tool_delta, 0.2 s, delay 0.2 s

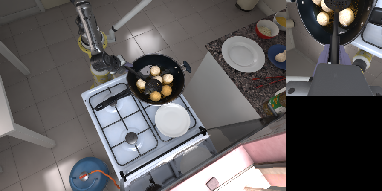R -35 792 484, 39 83 41, -69 56 -46, 22. Camera 1008, 4 92 39, 100 -5 0

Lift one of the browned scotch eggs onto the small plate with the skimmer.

R499500514482517491478
